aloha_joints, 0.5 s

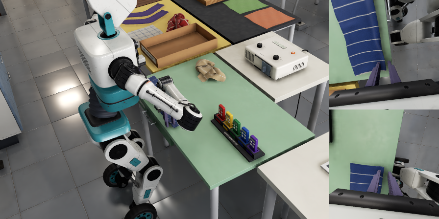R joints 51 55 -88 140 -128 88 -5, 243 -187 761, 1 0 -100, -100 0 -1, 26. L joints 59 68 -96 141 55 -78 -12, 243 239 762, 0 0 -100, -100 0 0, 26. Torso joints 340. Base. Camera -290 -1417 1999, 29 70 -65, 89 -45 -9
[1.026, 1.182, -1.676, 2.465, 0.953, -1.369, -0.211, 0.21, 0.889, 0.958, -1.533, 2.446, -2.227, 1.540, -0.080, 0.21, 0.340, 0.000, 0.000, 0.000]

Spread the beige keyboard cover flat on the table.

[1.129, 1.178, -1.585, 2.462, 1.133, -1.443, -0.248, 0.23, 0.992, 0.943, -1.440, 2.452, -2.051, 1.611, -0.112, 0.21, 0.340, 0.000, 0.000, 0.000]
